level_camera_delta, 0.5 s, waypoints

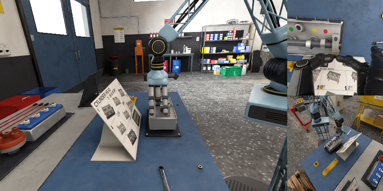R 61 291 698, 0 100 0, -4 0 -100, 6, tips 0 -17 158, 30 112 167, 0 12 160, -30 106 171. Base. Camera 465, -1 33 94, 100 3 0

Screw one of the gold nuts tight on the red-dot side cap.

R500501501500611500494t500503498i500494503m500496498r500500500 B500500500
